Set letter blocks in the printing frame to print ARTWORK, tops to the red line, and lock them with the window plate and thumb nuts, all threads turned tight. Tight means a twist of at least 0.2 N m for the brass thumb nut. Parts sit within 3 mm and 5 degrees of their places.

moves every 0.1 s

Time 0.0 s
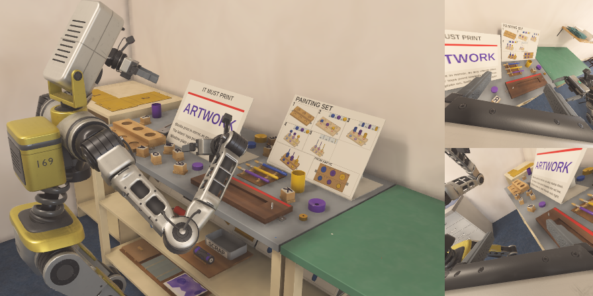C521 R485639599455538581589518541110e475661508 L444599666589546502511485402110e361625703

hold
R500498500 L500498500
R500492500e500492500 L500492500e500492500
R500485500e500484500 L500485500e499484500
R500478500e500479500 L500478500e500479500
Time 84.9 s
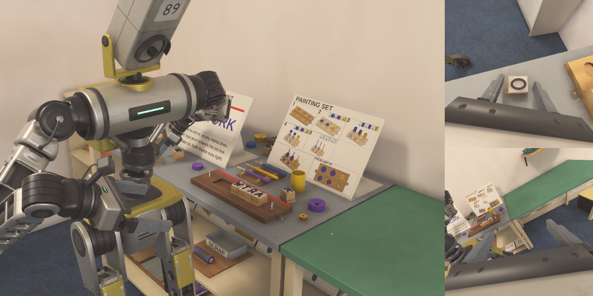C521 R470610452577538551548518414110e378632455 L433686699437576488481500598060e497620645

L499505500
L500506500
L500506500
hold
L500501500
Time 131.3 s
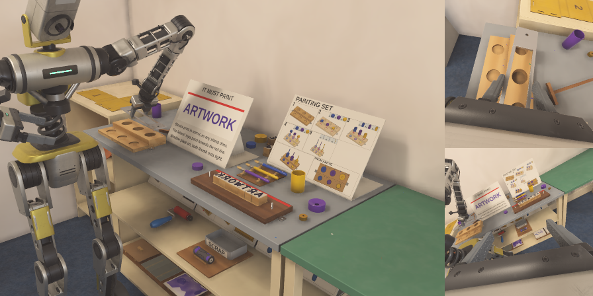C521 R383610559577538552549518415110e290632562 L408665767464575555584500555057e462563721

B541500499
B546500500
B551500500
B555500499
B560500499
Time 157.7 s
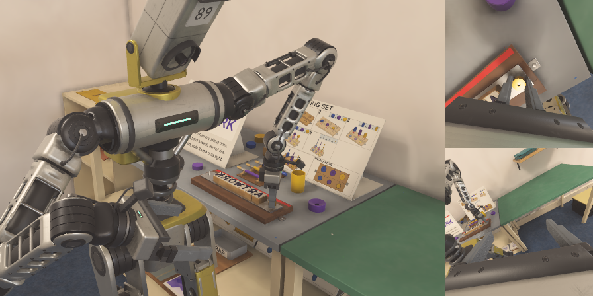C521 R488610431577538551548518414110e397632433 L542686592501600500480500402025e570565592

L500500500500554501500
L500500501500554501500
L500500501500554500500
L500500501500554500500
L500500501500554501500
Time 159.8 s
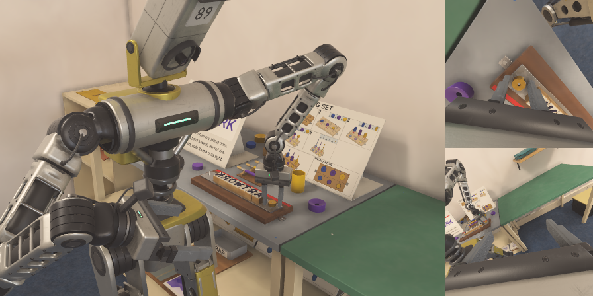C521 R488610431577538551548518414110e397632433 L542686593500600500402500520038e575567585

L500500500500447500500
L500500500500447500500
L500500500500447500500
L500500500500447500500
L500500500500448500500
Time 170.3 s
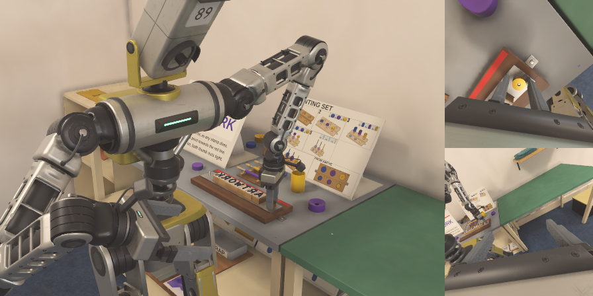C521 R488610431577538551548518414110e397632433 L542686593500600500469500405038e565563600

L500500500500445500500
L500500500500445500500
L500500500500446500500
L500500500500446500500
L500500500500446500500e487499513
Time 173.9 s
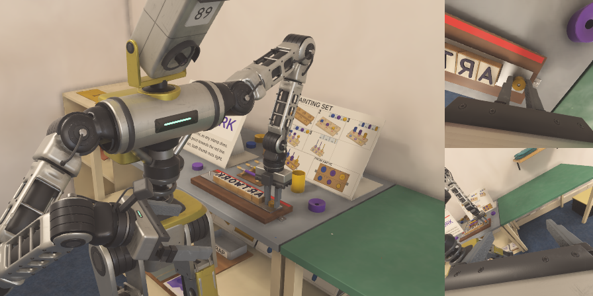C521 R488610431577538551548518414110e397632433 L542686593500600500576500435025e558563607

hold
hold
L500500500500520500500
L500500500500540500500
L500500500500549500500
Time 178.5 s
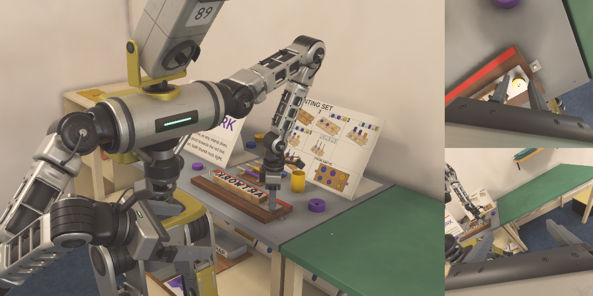C521 R488610431577538551548518414110e397632433 L542687592500600500497500400038e563563602

L500500501500446500500
L500500500500447500500
L500500500500447500500
L500500500500446500500
L500500500500446500500
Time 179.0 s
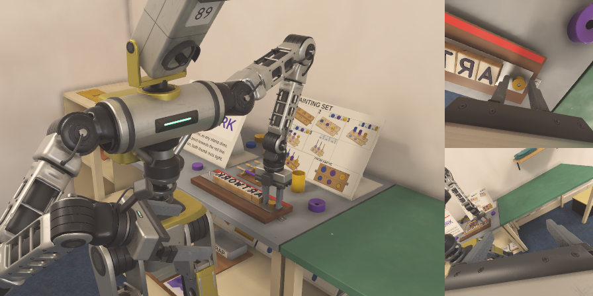C521 R488610431577538551548518414110e397632433 L542687593501600500583499444038e558563608

L500500500500446500500
L500500500500446501500
L500500500500447501500
L501500500500447500500e482503514
L500500500500446500500
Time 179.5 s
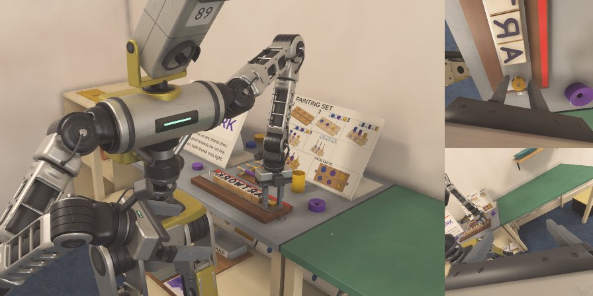C521 R488610431577538551548518414110e397632433 L542687593500600500592500539038e550563614

L500500500500446500500
L500500500500447500500
L500500500500459500500
L500500500500480500500
L500500500500495500500
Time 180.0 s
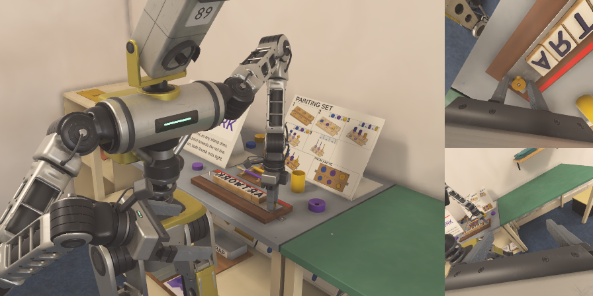C521 R488610431577538551548518414110e397632433 L542687593501600500537500593038e542565620

hold
L500500500500500500462
hold
hold
hold
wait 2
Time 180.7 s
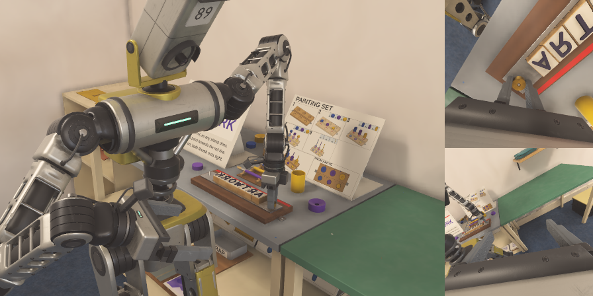C521 R488610431577538551548518414110e397632433 L542687593500600500537500593026e541565620

L500500500500523500500
L500500500500546500500
L500500500500555500500
L500500500500555500500
L500500500500555500500
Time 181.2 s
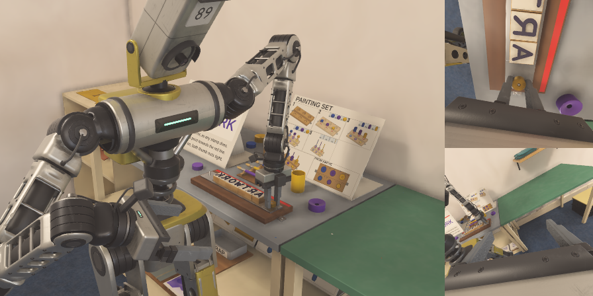C521 R488610431577538551548518414110e397632433 L542687593500600500585500553026e550563615

L500500500500555500500
L500500501500554500500
L500500501500552500500
L500500501500540500500
L500500500500491500500
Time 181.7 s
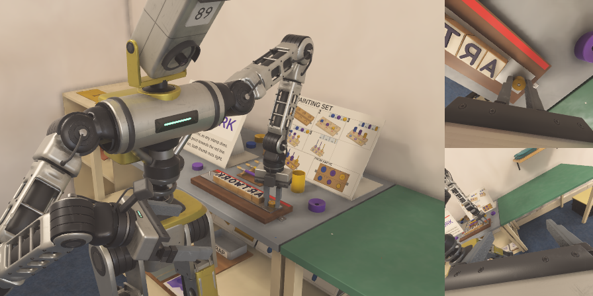C521 R488610430577538551548518414110e397632433 L542687593500600500589500454026e557563608

hold
hold
hold
hold
L500500500500523500500
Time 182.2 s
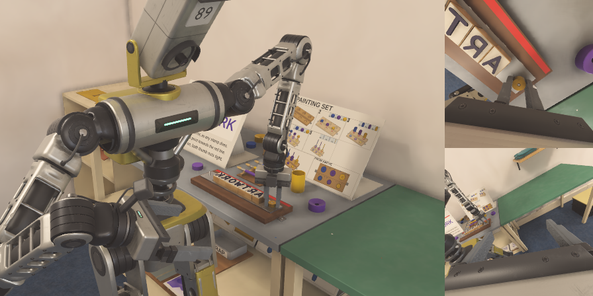C521 R488610431577538551548518414110e397632433 L542687593500600500596500473026e556563610

L500500500500545500500
L500500500500554500500
L500500500500552500500
L500500500500540500500
L500500500500487500500
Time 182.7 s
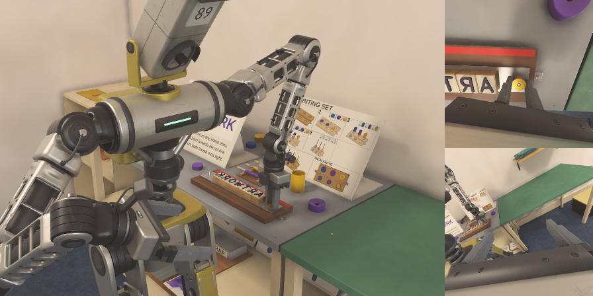C521 R488610431577538551548518414110e397632433 L542687593500600500549500413026e562563604

hold
hold
hold
hold
L500500500500523500500
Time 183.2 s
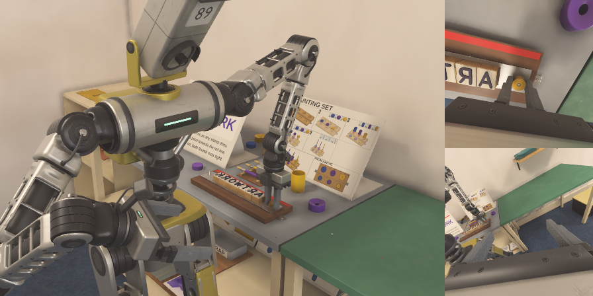C521 R488610431577538551548518414110e397632433 L542687593500600500564500423026e560563605

L500500500500546500500
L500500500500555500500
L500500500500555500500
L500500500499555500500
L500500500499555500500
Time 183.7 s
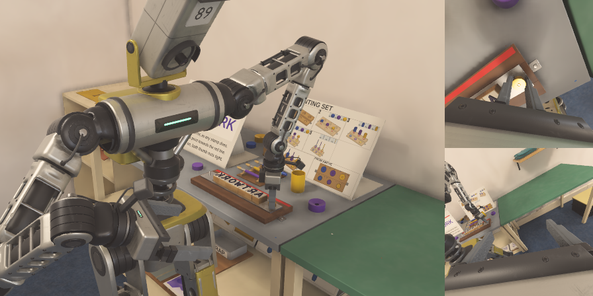C521 R488610431577538551548518414110e397632433 L542687593500600500476500403026e566564599

L500500500499555500500
L500500500499552500500
L500500500500539500500
L500500500500526500500
L500500500500520500500
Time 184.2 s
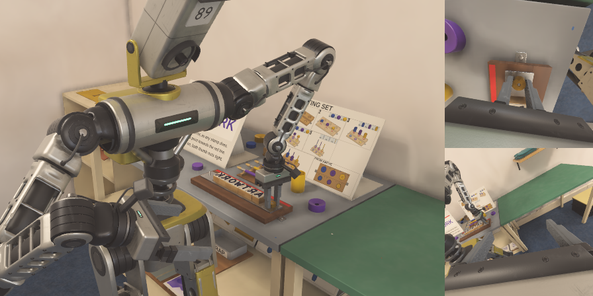C521 R488610431577538551548518414110e397632433 L542687593500600500413500450026e570565594

L500500500500518500500
L500500500500518500500
L500500500500520500500
L500500500500533500500
L500500500500547500500
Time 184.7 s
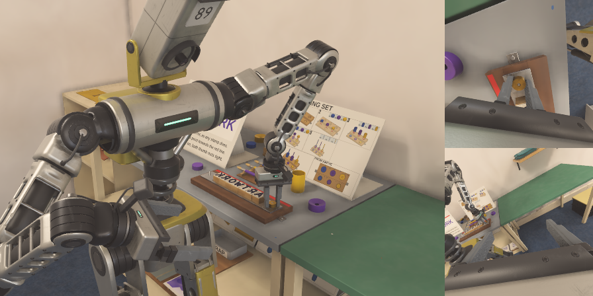C521 R488610431577538551548518414110e397632433 L542687593500600500400500491026e572566591

L500500500500554500500
L500500500500551500500
L499500500500532501500
L499500500500512501500
hold
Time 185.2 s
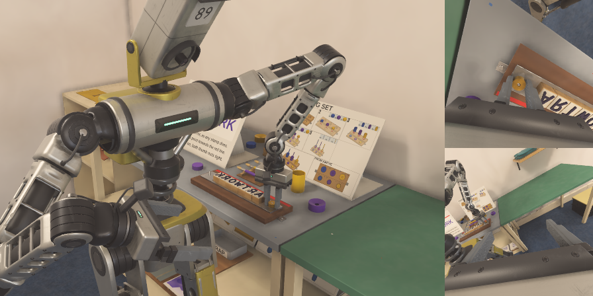C521 R488610431577538551548518414110e397632433 L542687593500600500417500556026e575568585

hold
L499500500500499500512
hold
hold
hold
L501500500
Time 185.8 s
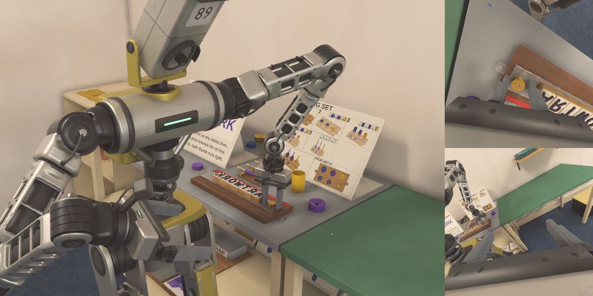C521 R488610431577538551548518414110e397632433 L542687593500600500417500556038e575568585

L501499500
L501499500499497501500
L500499500500478501500
L500500500500457500500
L499500500500447500500
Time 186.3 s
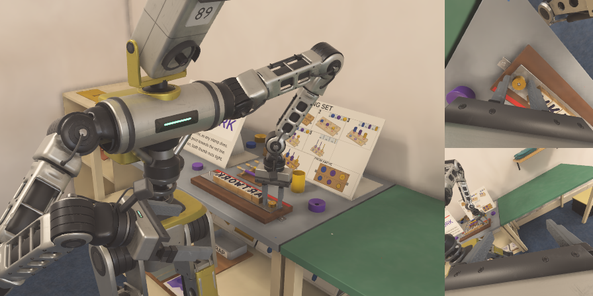C521 R488610431577538551548518414110e397632433 L542686593500600500404500527038e573567588

L500500500500446500500
L500500500501446500500
L500500500501446500500
L500500500500445500500
L500500500500445500500
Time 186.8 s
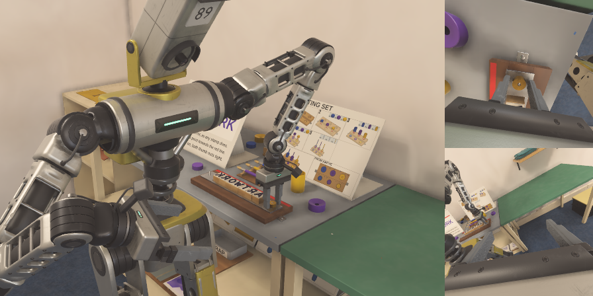C521 R488610431577538551548518414110e397632433 L542686593500600500426500433038e569564595

L500500500500446500500
L500500500500446500500
L499500499500446501500
L500500500501446501500
L501500500501446500500
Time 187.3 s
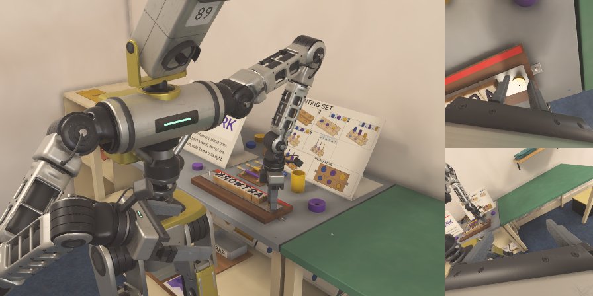C521 R488610431577538551548518414110e397632433 L542686593499600500518500402038e564563602

L500500500501446500500e486500515
L499500500500446500500
L500500500500446500500
L500500500501446500500
L500500500501446500500
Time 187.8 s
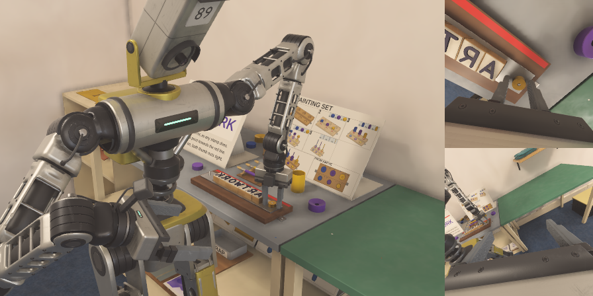C521 R488610431577538551548518414110e397632433 L542687593500600500588500453038e557563609

L500500500500446500500
L500500500500446500500
L501500500500446501500
L500500500500446501500
L500500500500446500500
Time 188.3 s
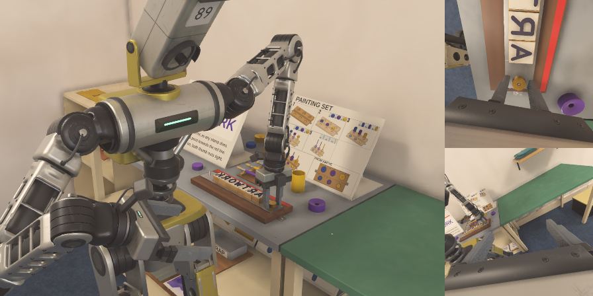C521 R488610431577538551548518414110e397632433 L542687593499600500581501559038e549563615

L500500500500450500500
L500500500500468500500
hold
hold
L500500500500501500462
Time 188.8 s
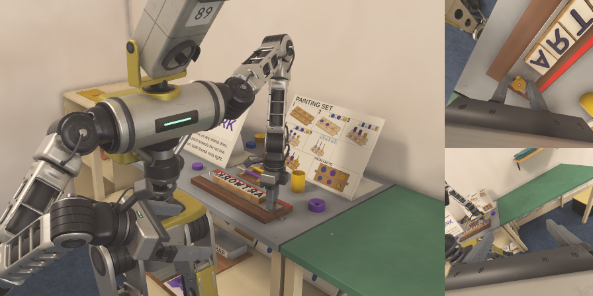C521 R488610431577538551548518414110e397632433 L542687593500600500544501590038e544564619

hold
hold
hold
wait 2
L500500500500522500500
L500500500500545500500
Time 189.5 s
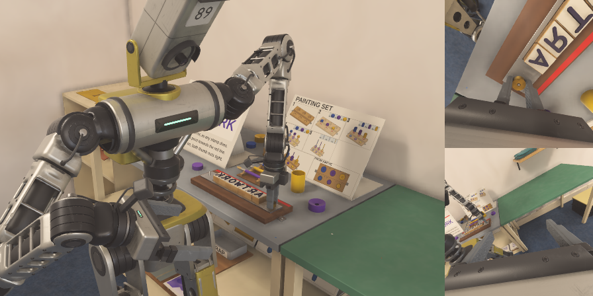C521 R488610431577538551548518414110e397632433 L542687593500600500547500588026e545564618

L500500500500555500500
L500500500500555500500
L500500500500554500500
L500500500499552500500
L500500500499540500500
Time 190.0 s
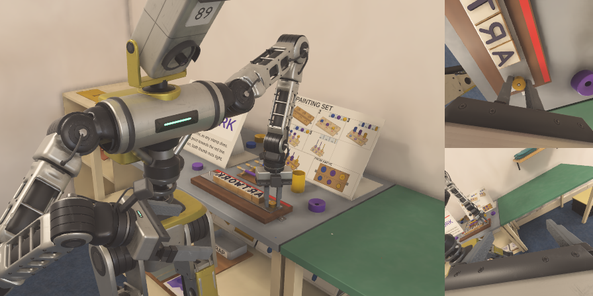C521 R488610431577538551548518414110e397632433 L542687593500600500600500499026e555563611

L500500500500526500500
L500500500500491500500
hold
hold
hold
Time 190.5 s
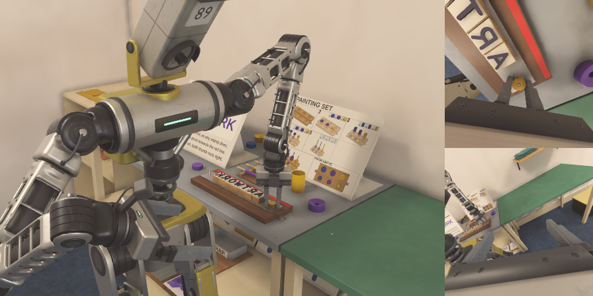C521 R488610431577538551548518414110e396632433 L542687593500600500600500494026e555563610

hold
L500500500500522500500
L500500500500545500500
L500500500500554500500
L500500500499555500500
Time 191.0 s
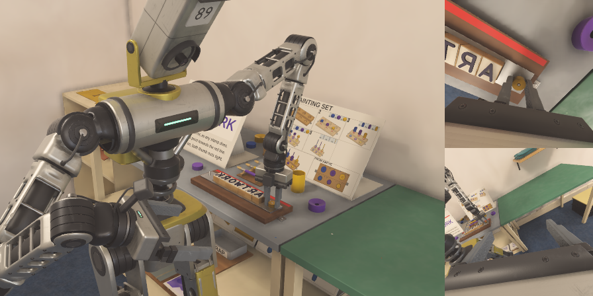C521 R488610431577538551548518414110e397632433 L542687593499600500577501436026e559563607

L500500500499555500500
L500500500500483500500
hold
hold
hold
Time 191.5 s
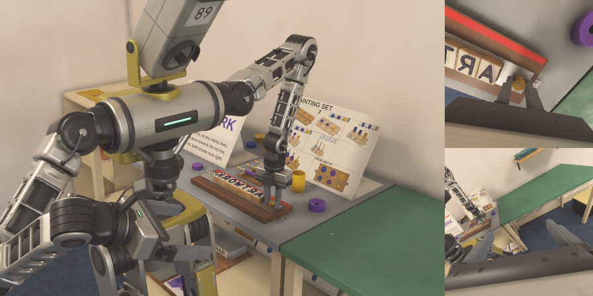C521 R488610431577538551548518414110e397632433 L542687593499600500580500440026e559563606

hold
L500500500500522500500
L500500500500543500500
L500500500500551500500
L500500500500551500500
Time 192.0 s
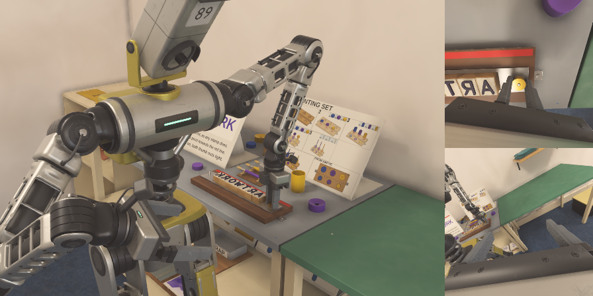C521 R488610431577538551548518414110e397632433 L542687593499600500533501406026e563563603

L500500500499551500500
L500500500499551500500
L500500500499551500500
L500500500499551500500
L500500500499552500500
